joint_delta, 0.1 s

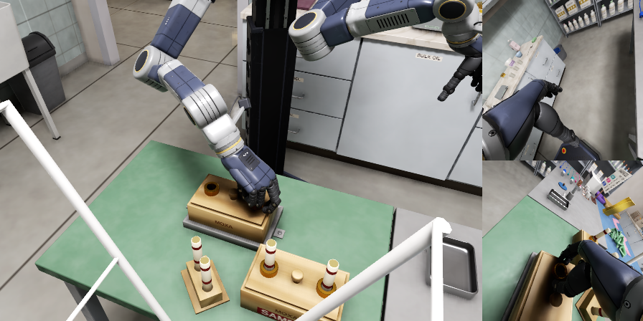R joints 45 46 -65 77 60 -67 -34, 556 -171 90, 0 -1 -100, 65 76 -1, 41, tips 15 19 124, 24 74 125, 6 75 126, -10 40 66, -22 39 59. L joints -43 66 65 98 -96 -94 51, 448 315 256, 4 -2 -100, 20 -98 3, 96, tips 15 12 123, 21 -106 124, 4 -106 125, -13 -107 122, -28 -104 102. Torso joints 656. Base. Camera 1086 -282 682, -74 11 -66, 14 99 1

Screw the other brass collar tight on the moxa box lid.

R452555523390649431250493t500505500i500495500m500494500r500500499l500500500 L500500500501500500500500 B500500500
